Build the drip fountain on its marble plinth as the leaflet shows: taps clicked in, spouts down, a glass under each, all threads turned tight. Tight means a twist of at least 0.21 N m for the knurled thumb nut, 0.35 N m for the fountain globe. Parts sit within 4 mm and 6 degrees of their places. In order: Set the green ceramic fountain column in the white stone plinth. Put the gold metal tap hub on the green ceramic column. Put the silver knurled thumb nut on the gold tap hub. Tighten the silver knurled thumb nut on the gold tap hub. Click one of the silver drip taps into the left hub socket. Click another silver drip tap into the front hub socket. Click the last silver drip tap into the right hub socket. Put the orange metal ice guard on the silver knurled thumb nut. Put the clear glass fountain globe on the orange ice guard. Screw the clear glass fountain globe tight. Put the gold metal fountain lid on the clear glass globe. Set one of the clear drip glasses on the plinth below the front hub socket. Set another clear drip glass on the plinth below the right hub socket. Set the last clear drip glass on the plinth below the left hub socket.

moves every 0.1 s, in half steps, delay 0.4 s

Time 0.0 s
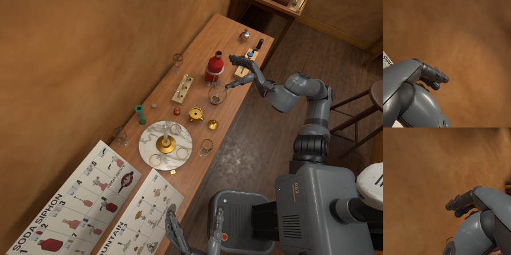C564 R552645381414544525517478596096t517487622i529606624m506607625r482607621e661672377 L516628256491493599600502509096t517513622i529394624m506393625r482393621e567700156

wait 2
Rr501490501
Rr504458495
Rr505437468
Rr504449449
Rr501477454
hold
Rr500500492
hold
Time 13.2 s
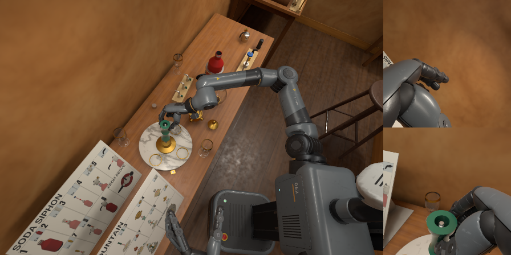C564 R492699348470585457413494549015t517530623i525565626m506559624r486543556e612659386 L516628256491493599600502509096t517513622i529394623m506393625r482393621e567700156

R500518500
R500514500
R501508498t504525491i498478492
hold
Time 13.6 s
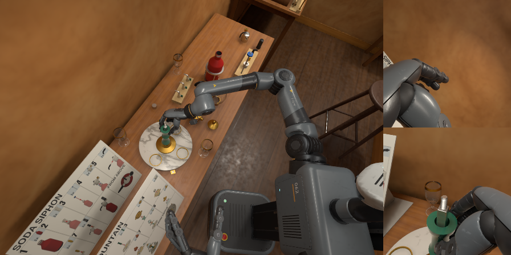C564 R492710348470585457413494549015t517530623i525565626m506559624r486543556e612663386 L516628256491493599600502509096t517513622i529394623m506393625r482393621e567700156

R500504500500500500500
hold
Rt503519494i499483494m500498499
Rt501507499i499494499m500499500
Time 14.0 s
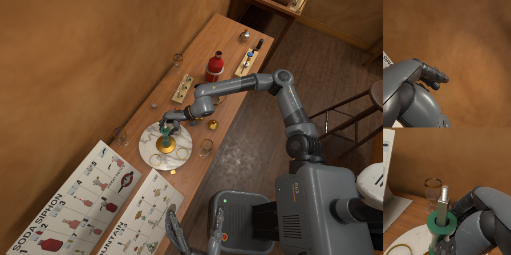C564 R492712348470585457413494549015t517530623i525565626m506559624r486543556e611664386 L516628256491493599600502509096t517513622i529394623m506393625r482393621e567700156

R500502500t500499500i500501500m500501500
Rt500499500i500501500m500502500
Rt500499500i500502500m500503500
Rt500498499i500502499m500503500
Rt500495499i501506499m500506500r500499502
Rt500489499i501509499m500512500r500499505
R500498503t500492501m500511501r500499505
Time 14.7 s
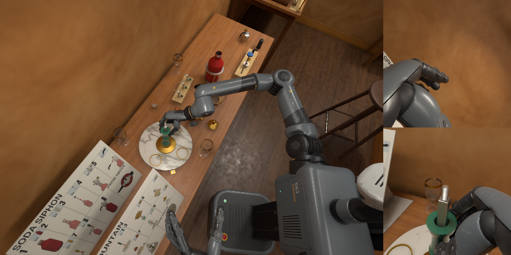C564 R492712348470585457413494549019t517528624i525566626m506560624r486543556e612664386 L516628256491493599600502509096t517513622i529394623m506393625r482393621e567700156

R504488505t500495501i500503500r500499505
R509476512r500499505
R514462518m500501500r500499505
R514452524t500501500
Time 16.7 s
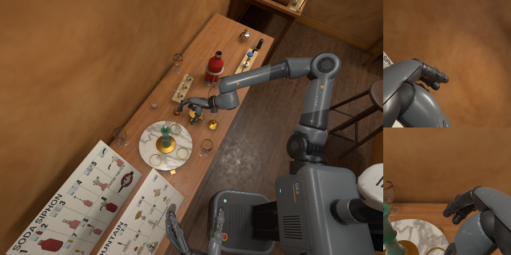C564 R516708368453581466435495576077t517500624i528594625m506593625r487541566e630626375 L516628256491493599600502509096t517513622i529394623m506393625r482393621e567700156

R570552547495542504500
R540530526499524502500
hold
hold
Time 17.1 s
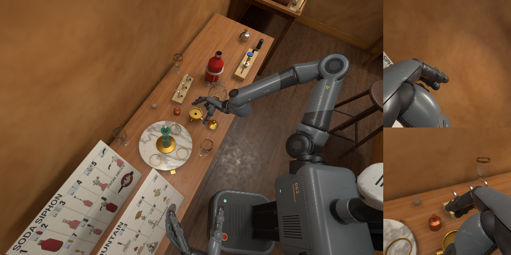C564 R535720381440578479465498594096t517488622i529603624m506607625r487541566e637625373 L516628256491493599600502509096t517513622i529394623m506393625r482393621e567700156

hold
R499500502
hold
hold
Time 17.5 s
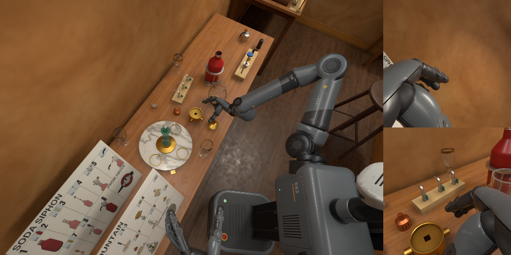C564 R545727387436576490484500599096t516487622i529603625m506607625r487541566e637626373 L516628256491493599600502509096t517513622i529394623m506393625r482393621e567700156

R475528513t500505502i500501500m500499500
R450554525500498500500t500507502i500497500m500495500
R447560520i500496500
R456552511
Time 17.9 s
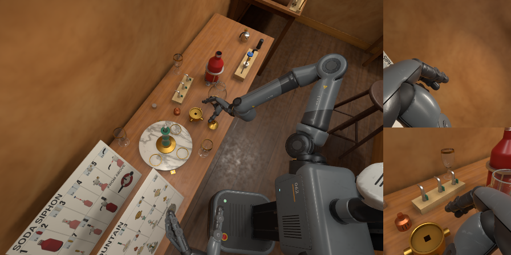C564 R544727387436576490484500599096t516487622i529603625m506607625r487541566e637626374 L516628256491493599600502509096t517513622i529394623m506393625r482393621e567700156

R469538501500500500500m500496500
R478524496t500506501i500498501m500498500
R488512496t500501500i500501500
Rt500499500i500501500m500499500
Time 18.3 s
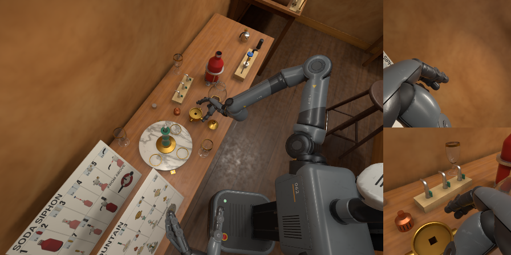C564 R536736391437576489483500599092t517493624i528599625m506603625r487541566e630636380 L515628256491493599600502510096t517513622i529394623m506393625r482393621e567700156

hold
hold
hold
hold
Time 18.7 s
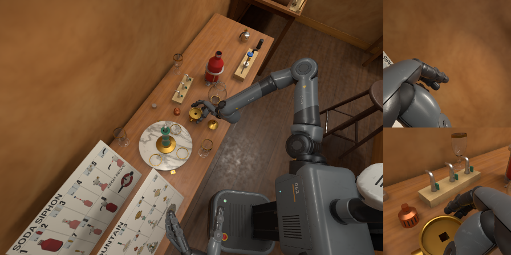C564 R531742391437577489483500599085t517497624i528598625m506600625r487541566e625643383 L516628256491493599600502509096t517513622i529394623m506393625r482393621e567700156

Rt500504500i500496500m500496500
hold
Ri500496500m500496500
Rt500503500i500496500m500496500
Rt500503500i500496500m500496500
Rt500503500i500496500m500495500
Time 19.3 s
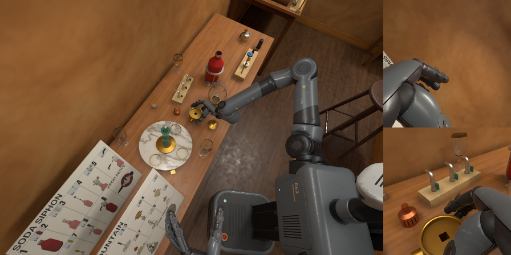C564 R531742391437577489483500599087t517495624i528598625m506598625r487541566e625643383 L516628256491493599600502509096t517513622i529394623m506393625r482393621e567700156

Rt500503500i500496500m500495500
Rt500503500i500496500m500495500
Ri500496500m500495500
Rt500498500i500496500m500495500
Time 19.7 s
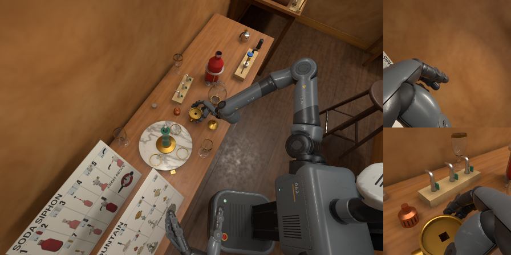C564 R531742391437577489483500599076t517500624i528592625m506593625r487541566e625643383 L516628256491493599600502509096t517513622i529394623m506393625r482393621e567700156

Ri500496500m500500499
Rt500504500i500499500m500498499
Rt501518500i500493500m500492499r500500498
Rt501531498i499487499m500486498r500500497
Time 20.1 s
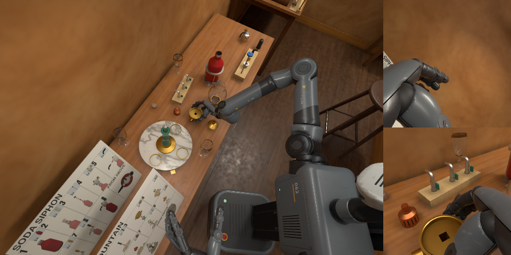C564 R531742391437577489483500599069t517501624i527586625m506587625r487541566e625643383 L516628256491493599600502509096t517513622i529394623m506393625r482393621e567700156

Rt502533497i499484499m500483497
Rt502533496i499482498m500482496r500500497
Rr500500497
Rt502533496
Rr500500497
R500488500
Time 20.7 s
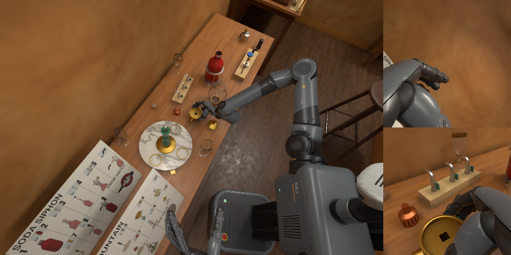C564 R531742391437577489483500599064t516505624i527585625m506585624r487541563e625643383 L516628256491493599600502509096t517513622i529394623m506393625r482393621e567700156

R496466499500502500500
R477438497500510503500t504533496r500501498
R453418492502522501500
R437408484500528500500
R429404478500528500500r500501499
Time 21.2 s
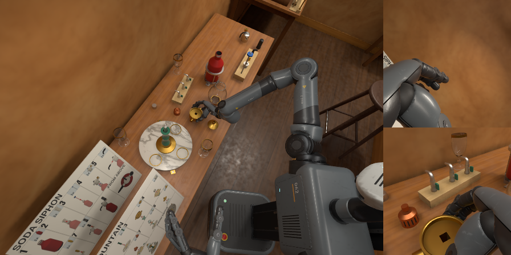C564 R531741391437577489484500599064t515504624i527584625m506585624r487541559e625643383 L515628256491493599600502509096t517513622i529394623m506393625r482393621e567700156

R428402475500524500500
R433400468500518500500
R437400461
R439400455499498502500
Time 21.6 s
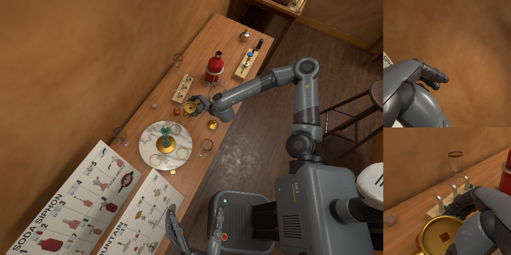C564 R520724389435576500500500600064t515504624i527584625m506585624r487542558e624641383 L516628256491493599600502509096t517513622i529394623m506393625r482393621e567700156

R442404447499490502500e457506497
R447408441502482501500e461500495
R453412430502476501500t505533496e464500495
R461418419500470500500e465500493
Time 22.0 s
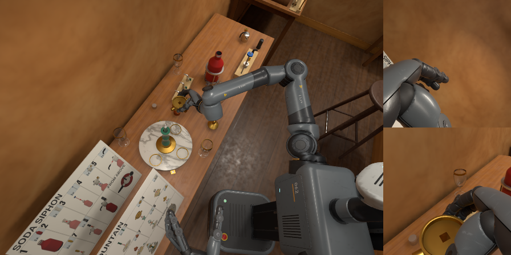C564 R506703382436577506511501599064t516504624i527584625m506585624r486543557e615647384 L516628256491493599600502510096t517513622i529394623m506393625r482393621e567700156

R476428413500468503500e475496493
R494446407500470503500e484494495
R507474417499474502500
R509510443500480500500
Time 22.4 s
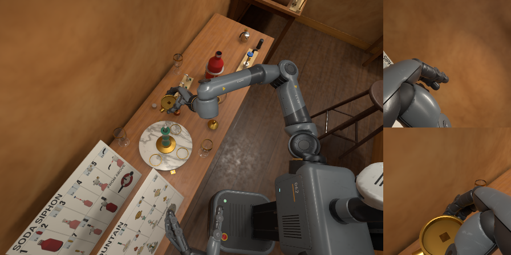C564 R494683368436577497497501600064t516504624i527584625m506585624r486543557e606648384 L515628256491493599600502509096t517513622i529394623m506393625r482393621e567700156

R508524471500486500500
R505514491
hold
R503498500
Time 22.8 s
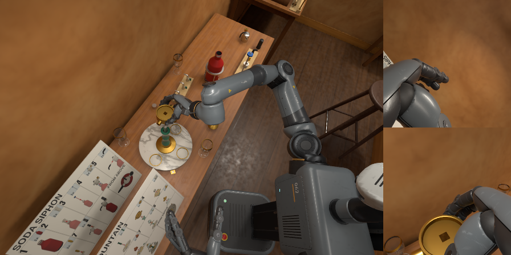C564 R492675349437576484476501597064t517504624i527584625m506585624r486543557e601647383 L516628256491493599600502509096t517513622i529394623m506393625r482393621e567700156

hold
hold
hold
R500502500
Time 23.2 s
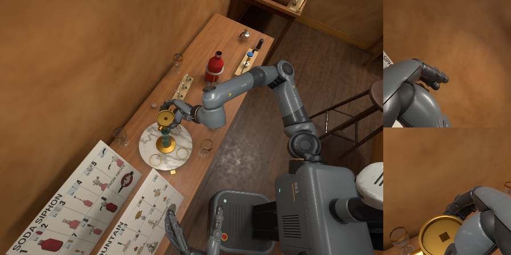C564 R493678347438576481472501596064t517504624i527584625m506585624r486543557e602648383 L515628256491493599600502509096t517513622i529394623m506393625r482393621e567700156

R498504499
R498506499500500497500
R498508499
R500508500
R501508498
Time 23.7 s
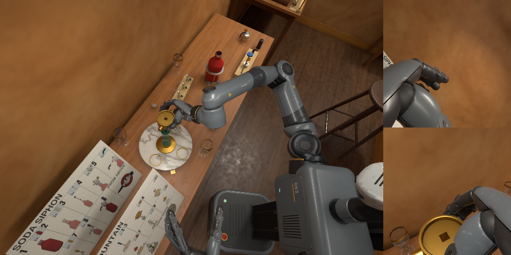C564 R493679347438576481472501596064t517504624i527584625m506585624r486543557e602648383 L515628256491493599600502509096t517513622i529394623m506393625r482393621e567700156

R503506500
R503508500
R502508501
R501508498
